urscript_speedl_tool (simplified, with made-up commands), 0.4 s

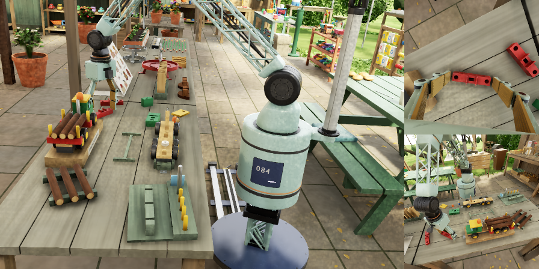R -432 639 1683, 1 100 0, 51 0 86, 132. Base. Camera 667, 3 40 92, 100 -7 0

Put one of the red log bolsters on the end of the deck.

speedl(in_tool([0.001, 0.001, 0.011, 0.00, 0.00, 0.00]), a=5)
rq_move(121)
set_base([0.000, 0.000, 0.000])
